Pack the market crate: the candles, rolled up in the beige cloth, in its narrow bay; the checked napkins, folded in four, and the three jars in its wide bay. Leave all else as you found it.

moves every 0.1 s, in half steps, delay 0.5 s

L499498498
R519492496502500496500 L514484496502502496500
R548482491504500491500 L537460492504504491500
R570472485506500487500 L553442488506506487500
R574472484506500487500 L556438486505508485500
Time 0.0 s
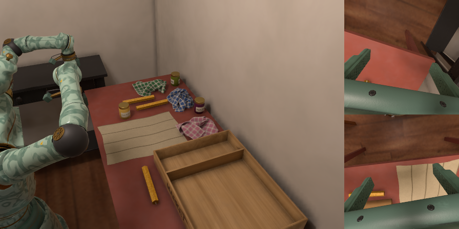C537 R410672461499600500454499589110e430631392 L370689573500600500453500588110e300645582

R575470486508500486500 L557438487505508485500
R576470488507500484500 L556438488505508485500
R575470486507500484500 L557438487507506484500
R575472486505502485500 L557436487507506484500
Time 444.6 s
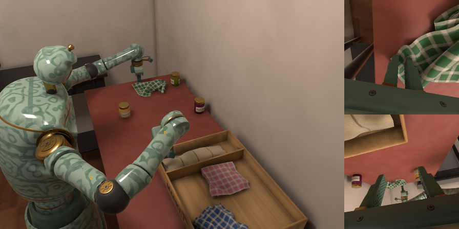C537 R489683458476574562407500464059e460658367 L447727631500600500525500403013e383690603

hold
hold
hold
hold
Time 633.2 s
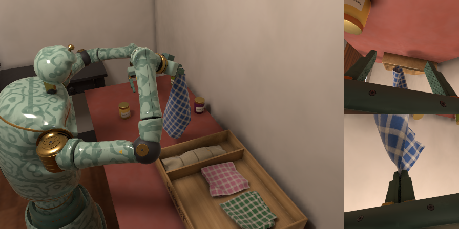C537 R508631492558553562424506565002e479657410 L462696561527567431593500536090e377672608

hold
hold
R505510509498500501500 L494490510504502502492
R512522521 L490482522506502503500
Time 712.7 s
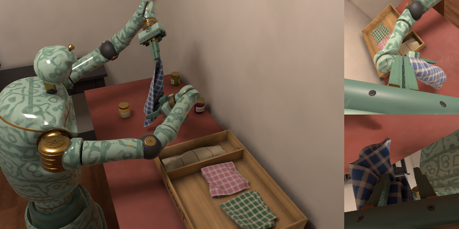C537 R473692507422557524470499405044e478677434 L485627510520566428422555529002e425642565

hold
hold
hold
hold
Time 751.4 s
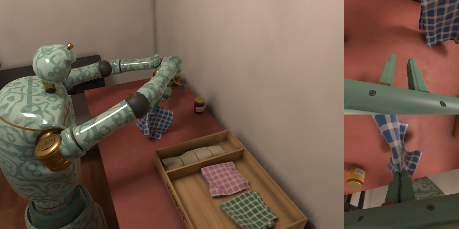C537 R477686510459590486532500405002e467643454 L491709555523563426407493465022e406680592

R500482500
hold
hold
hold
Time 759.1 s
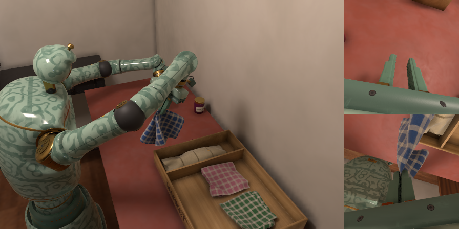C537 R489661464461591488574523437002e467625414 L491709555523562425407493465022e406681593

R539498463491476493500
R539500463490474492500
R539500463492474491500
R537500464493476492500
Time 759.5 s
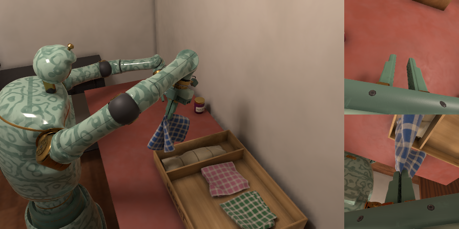C537 R497661456470593477585515450002e464621416 L491709555523563425407493465022e406681593

R539500463493476492500
R539500463493476492500
R537500464493476492500
R538500466495476491500
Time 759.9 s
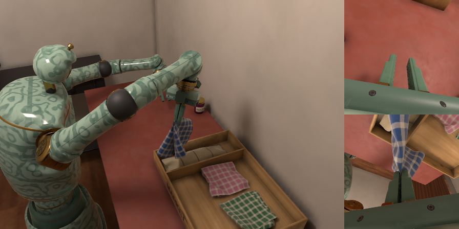C537 R504662450479593468593508464002e463619418 L491709555523563425407493465022e406681593

R538502471495478491500
R539504472498478492500
R539506472498480492500
R539504472498480492500e510512482
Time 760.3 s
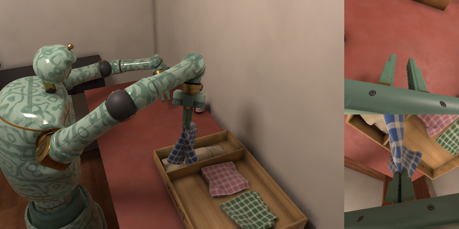C537 R512662442490592462598502480002e463619417 L491709555523563426407493465022e406681593

R538504473496480493500e511518480
R539504472496478493500
R539506472496478493500
R540502474498478492500
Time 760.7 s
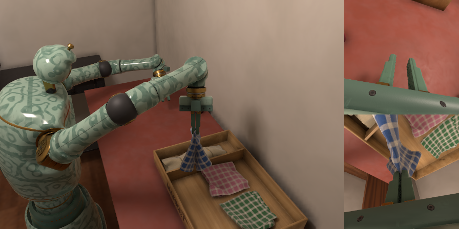C537 R521663436502591459600496496002e463620414 L491709555523563426407493465022e406681593

R538502473499480494500e508516479
R539504472499480494500e511522475
R539506472498480492500e511522475
R538510478498482492500
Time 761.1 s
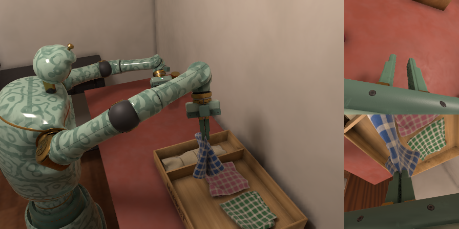C537 R529664430512590457599492510002e465623410 L491709555523563426407493465022e406681593

R537512483500484496500
R538514485501484495500
R538516485501484495500
R538516485501486495500
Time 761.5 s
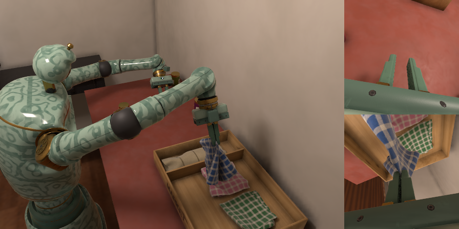C537 R539665424524588459595487527002e467628404 L491709555523563426407493465022e406680592

R537514488502486496500
R537514488504484495500
R534514487501486495500
R522508490501492495500
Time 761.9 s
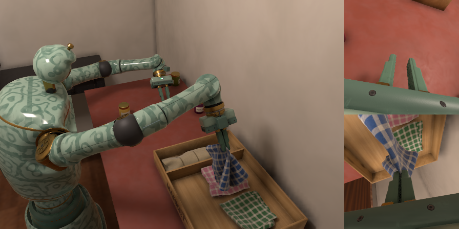C537 R546668421530587462592484536002e469631403 L491709555523563426407493465022e406681592

R507502496501496497500
R500498500
hold
hold
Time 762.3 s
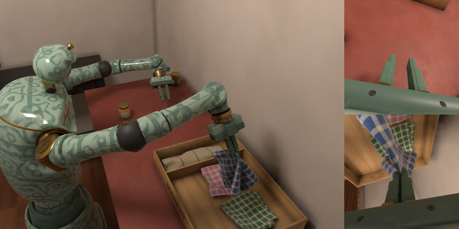C537 R554672418537587467587480545002e471635402 L491709555523563426407493465022e406681592

hold
hold
hold
hold
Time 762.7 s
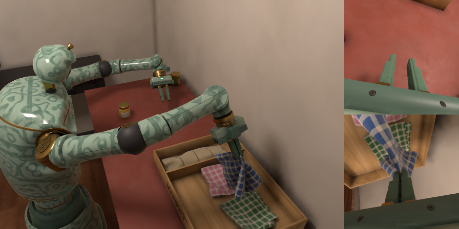C537 R556673417539586468586479547002e471637401 L491709555523563426407493465022e406681592

hold
hold
hold
hold
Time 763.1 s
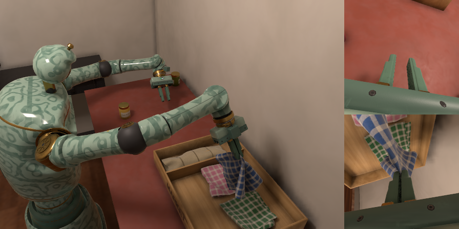C537 R556673417539586468586479547002e471637401 L491709555523563426407493465022e406681592

hold
hold
hold
hold
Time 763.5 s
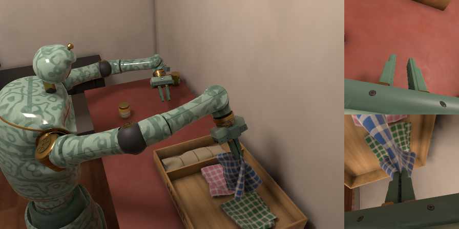C537 R556673417539586468586479547002e471637401 L491709555523563426407493465022e406681592

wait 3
R500498500500498500500
R507500500502490499500
R517502502502484496500
R523504500502480496500
R523504500502478496500
R524504502502478496500
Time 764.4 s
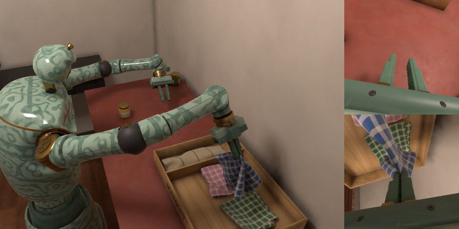C537 R556673417539586468586479547002e471637401 L491709555523563426407493465022e406681592

R524504502504478495500
R524504502504478495500
R522504499502478496500
R513508495501480497500
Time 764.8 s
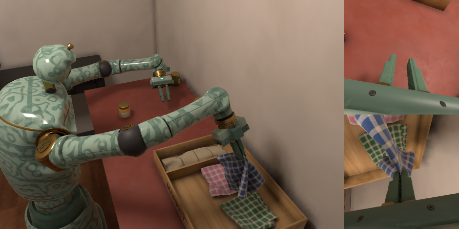C537 R560673418544586474579477557002e472639399 L491709555523563426407493465022e406681592

R502516487502482499500
R497520483502484499500
R496520481500486500500
R495520480500488500500
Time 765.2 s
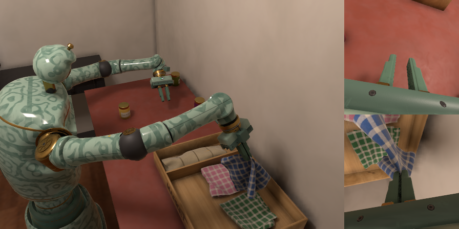C537 R565674418550585483569473568002e472641398 L491709555523563426407493465022e406681592

R493520476500490500500
R493520472500490500500
R492522470500490500500
R493522472501492502500
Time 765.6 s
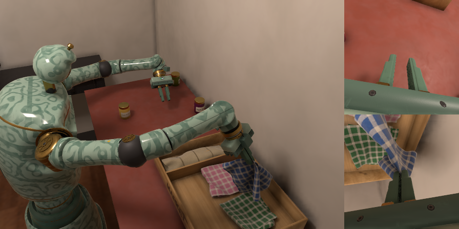C537 R566678415552585490560472575002e471644392 L491709555523563426407493465022e406681592

R493522472501494502500
R493522472500496500500
R492522470500496500500
R493522472502494499500
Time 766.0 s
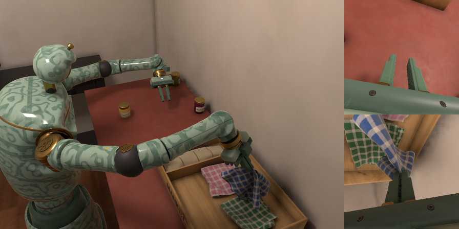C537 R565682410553585494554472580002e469647385 L491709555523563426407493465022e406681592

R493520476502494499500
R491520477502496499500
R491520477502496499500
R494512485
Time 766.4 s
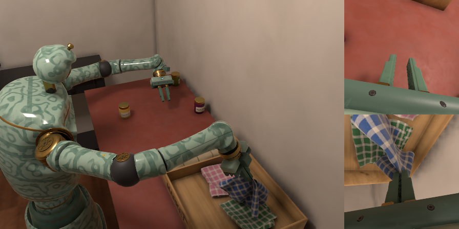C537 R563687405553585496551473582002e467650380 L491709555523563425407493465022e406681592

hold
hold
hold
hold
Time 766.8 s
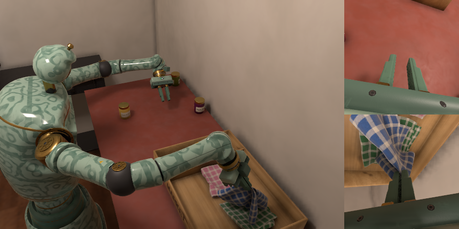C537 R562692400553585499547471583002e465653375 L491709555523563425407493465022e406681592

hold
hold
hold
hold
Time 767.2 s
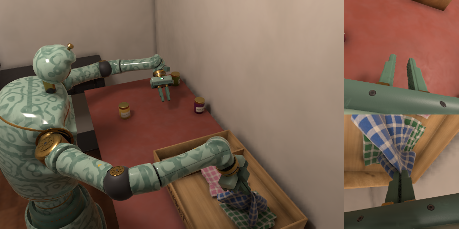C537 R562693398553585500547471584002e464653374 L491709555523563426407493465022e406681592

L503474489495500496540
L506450478492500491540
L506438471491500489540
L506438471491500489518
L507438473489500490500
L508440470489500490500
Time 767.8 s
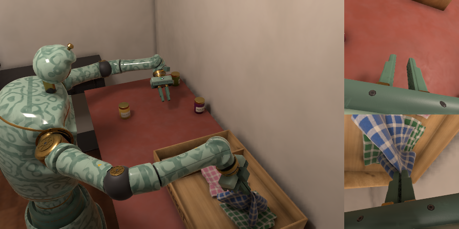C537 R562693398553585500547471584002e464653374 L491708555523562425407493465023e406680592

L513450455488500491500
L516460440487500494500
L517466430487500494500
L519466429487500494500
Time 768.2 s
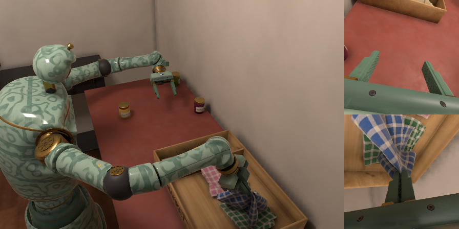C537 R562693398553585500547471584002e464653374 L493696549528556422406498465080e406678593

L518468432488500495500
L518468432488500495500
L517468430487500494500
L517468430485498495500
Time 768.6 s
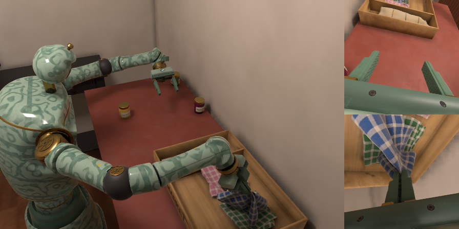C537 R562693398553585500547471584002e464653374 L496686539531547417406500465080e409678590

L517466430485498495500
L517468434488500495500
L511480459493500495500
L503492485
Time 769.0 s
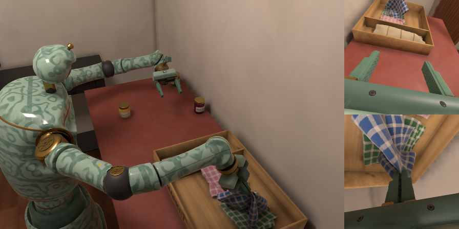C537 R562693398553585500547471584002e464653374 L500680525532539414406500465080e415678585

hold
hold
hold
hold
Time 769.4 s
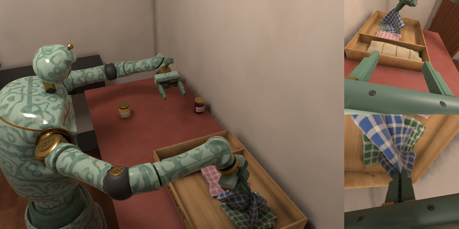C537 R562693398553585500547471584002e464653374 L503674511533530410406500465080e419679580

R491504496502504499500
R483508494502506499500
R477512493503508501500
R477512493503508501500
R478512490503510501500
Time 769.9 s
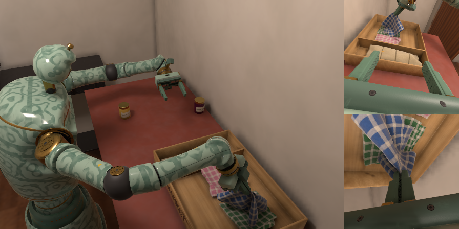C537 R562693398553585500547471584002e464653374 L504674510534529410406500465080e419679580

R479510492503510501500
R476512491503510501500
R476516491505508501500
R476518491507510500500
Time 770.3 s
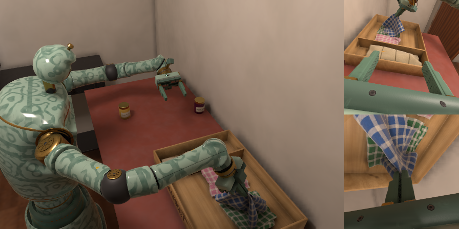C537 R558695397553585499551470581002e462654370 L503674510534529410406500465080e419679580

R476516491507510500500
R476516491507510500500
R478516490507508500500
R480516489507508500500
